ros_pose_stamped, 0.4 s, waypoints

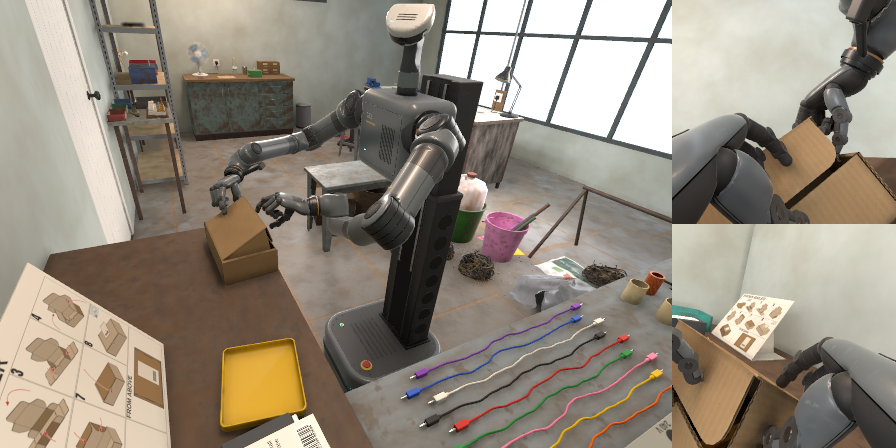R 579 -103 102, 6 63 -77, 72 51 47, 24, tips 18 22 123, 27 82 125, 6 44 73, -13 41 65. L 483 -32 100, 75 -18 -64, -62 14 -77, 31, tips 17 -13 124, 26 -78 125, 6 -43 75, -13 -41 66. Base. Camera 687 891 614, -38 -78 -49, -91 41 4
right_pose: {position: {x: 0.5787, y: -0.1032, z: 0.1016}, orientation: {x: -0.378, y: -0.862, z: -0.321, w: 0.105}}
right_gripper: {position: 0.0243}
right_thumb: {thumb_x: 0.0180, thumb_y: 0.0218, thumb_z: 0.1227}
right_index: {index_x: 0.0267, index_y: 0.0816, index_z: 0.1248}
right_middle: {middle_x: 0.0056, middle_y: 0.0436, middle_z: 0.0735}
right_ring: {ring_x: -0.0132, ring_y: 0.0409, ring_z: 0.0653}
left_pose: {position: {x: 0.4829, y: -0.0322, z: 0.0998}, orientation: {x: -0.563, y: 0.710, z: -0.334, w: 0.262}}
left_gripper: {position: 0.0310}
left_thumb: {thumb_x: 0.0166, thumb_y: -0.0134, thumb_z: 0.1238}
left_index: {index_x: 0.0264, index_y: -0.0783, index_z: 0.1245}
left_middle: {middle_x: 0.0056, middle_y: -0.0435, middle_z: 0.0748}
left_ring: {ring_x: -0.0131, ring_y: -0.0405, ring_z: 0.0663}
base: {forward: 0.0000, left: 0.0000, turn_left: 0.000}

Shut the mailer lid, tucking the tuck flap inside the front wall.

right_pose: {position: {x: 0.5790, y: -0.1037, z: 0.0957}, orientation: {x: -0.379, y: -0.863, z: -0.317, w: 0.108}}
right_gripper: {position: 0.0312}
right_thumb: {thumb_x: 0.0168, thumb_y: 0.0138, thumb_z: 0.1235}
right_index: {index_x: 0.0267, index_y: 0.0803, index_z: 0.1249}
right_middle: {middle_x: 0.0056, middle_y: 0.0436, middle_z: 0.0729}
right_ring: {ring_x: -0.0132, ring_y: 0.0409, ring_z: 0.0654}
left_pose: {position: {x: 0.4985, y: -0.0307, z: 0.0936}, orientation: {x: -0.565, y: 0.710, z: -0.330, w: 0.261}}
left_gripper: {position: 0.0318}
left_thumb: {thumb_x: 0.0162, thumb_y: -0.0126, thumb_z: 0.1237}
left_index: {index_x: 0.0266, index_y: -0.0797, index_z: 0.1255}
left_middle: {middle_x: 0.0056, middle_y: -0.0435, middle_z: 0.0750}
left_ring: {ring_x: -0.0132, ring_y: -0.0405, ring_z: 0.0663}
